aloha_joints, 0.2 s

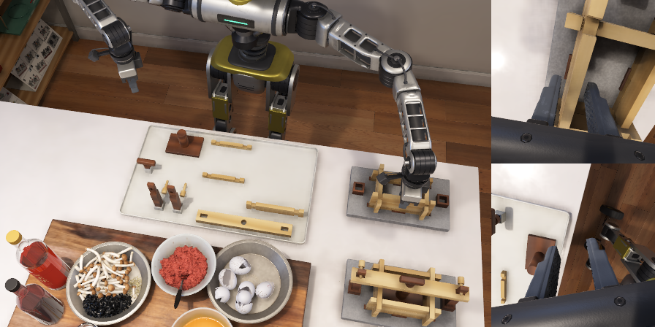R joints 139 62 -124 121 -66 89 -70, 350 -260 223, 0 0 -100, -84 -54 0, 32. L joints 96 67 -106 49 -82 84 -103, 449 602 97, 0 0 -100, -99 -11 0, 28. Torso joints 482. Base. Camera 1197 418 1432, -48 -19 -86, -30 95 -4
[1.683, 1.168, -1.845, 0.848, -1.428, 1.472, -1.793, 0.26, 2.427, 1.082, -2.162, 2.119, -1.160, 1.545, -1.224, 0.29, 0.482, 0.000, 0.000, 0.000]

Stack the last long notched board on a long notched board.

[1.719, 1.171, -1.838, 0.852, -1.445, 1.510, -1.790, 0.26, 2.427, 1.083, -2.162, 2.120, -1.161, 1.545, -1.224, 0.29, 0.483, 0.000, 0.000, 0.000]
